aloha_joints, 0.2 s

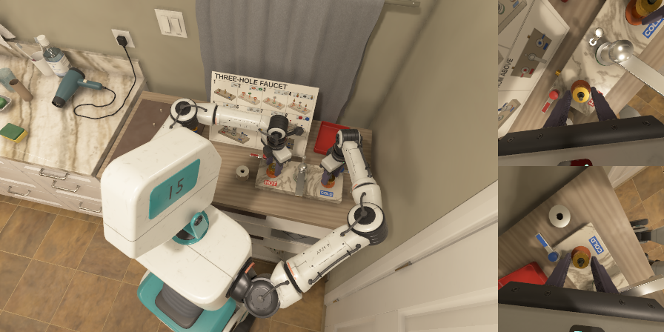R joints 111 28 -121 70 115 -77 145, 571 -216 74, 0 0 -100, -94 35 0, 48. L joints 100 7 -98 75 -78 86 -138, 490 -12 74, 0 0 -100, -42 -91 0, 48. Torso joints 294. Base. Camera -54 -275 1115, 41 29 -86, 56 -83 -1
[1.750, 0.117, -1.711, 1.308, -1.364, 1.501, -2.408, 0.37, 1.941, 0.480, -2.118, 1.226, 2.012, -1.351, 2.533, 0.37, 0.294, 0.000, 0.000, 0.000]

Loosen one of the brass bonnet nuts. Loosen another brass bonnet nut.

[1.748, 0.113, -1.708, 1.308, -1.373, 1.509, -2.499, 0.37, 1.943, 0.479, -2.123, 1.226, 2.016, -1.349, 2.628, 0.37, 0.294, 0.000, 0.000, 0.000]
